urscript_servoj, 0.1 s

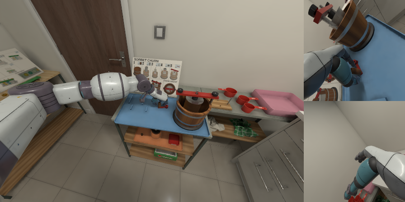R joints 15 37 70 137 57 -62 73, 458 -625 472, 94 29 -19, 34 -89 30, 119, tips 21 -14 152, 30 130 154, 6 130 155. L joints 102 42 -87 99 77 -43 -30, 772 49 46, 31 5 -95, -16 99 0, 25, tips 21 -27 153, 22 -90 155, 8 -54 93. Torso joints 427. Base. Head 10 43. Camera 221 14 586, 72 13 -68, 17 -99 0
servoj([0.2699, 0.6443, 1.2207, 2.3866, 0.9871, -1.0801, 1.2751]) # right
rq_move(0) # right
set_thumb([0.021, -0.014, 0.152]) # right
set_index([0.030, 0.130, 0.154]) # right
set_middle([0.006, 0.130, 0.155]) # right
servoj([1.7732, 0.7320, -1.5252, 1.7241, 1.3511, -0.7511, -0.5290]) # left
rq_move(202) # left
set_thumb([0.021, -0.027, 0.153]) # left
set_index([0.022, -0.090, 0.155]) # left
set_middle([0.008, -0.054, 0.093]) # left
set_torso([0.427])
set_base([0.000, 0.000, 0.0000])
set_head([0.1714, 0.7485])

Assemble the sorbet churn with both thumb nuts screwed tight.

servoj([1.7760, 0.7410, -1.5224, 1.7357, 1.3523, -0.7556, -0.5263]) # left
